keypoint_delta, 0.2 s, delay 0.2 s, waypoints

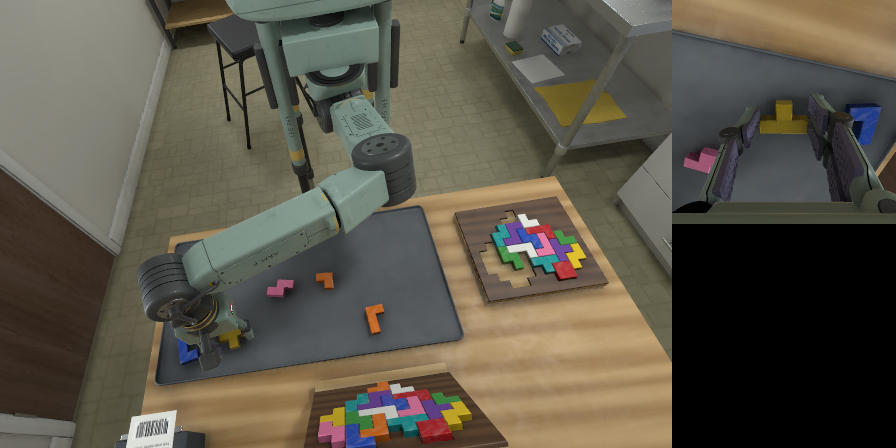R -266 663 189, 0 100 0, -95 0 -31, 52. Base. Camera 704, -8 83 55, 100 10 0

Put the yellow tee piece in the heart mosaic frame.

R568468521495500484505500517 B499500500
